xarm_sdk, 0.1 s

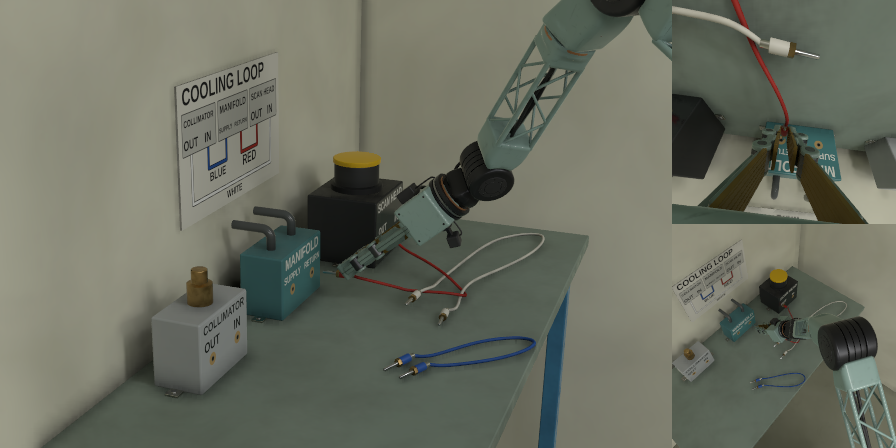R 996 -468 78, 75 1 -66, -1 100 1, 13. Base. Camera 357 1280 787, 34 -88 -32, -93 -36 1
arm.set_servo_cartesian([995.9, -467.7, 77.6, 179.0, 48.9, 179.7])
arm.set_gripper_position(64)
base.move(0.0, 0.0, 0.0)

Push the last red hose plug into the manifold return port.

arm.set_servo_cartesian([1006.6, -467.4, 70.8, 179.9, 49.3, 179.9])
arm.set_gripper_position(0)
base.move(0.1, 0.0, 0.0)
